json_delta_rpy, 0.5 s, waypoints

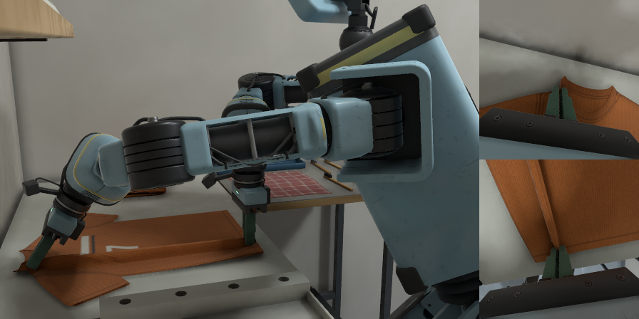R 328 79 823, -1 0 -100, 58 -82 -1, 4. L 689 329 826, 48 33 -82, 57 -82 1, 4. Base. Camera -10 1089 1251, 32 -92 -23, -94 -33 -1

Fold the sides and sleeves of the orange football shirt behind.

{"right": {"position": {"x": 11.4, "y": -17.1, "z": 51.6}, "rotation": {"roll": -0.9, "pitch": -0.7, "yaw": -0.2}}, "left": {"position": {"x": 13.4, "y": -15.3, "z": 52.2}, "rotation": {"roll": -0.8, "pitch": -0.3, "yaw": -0.1}}, "base": {"forward": 0.2, "left": 0.0, "turn_left": 0.0}}
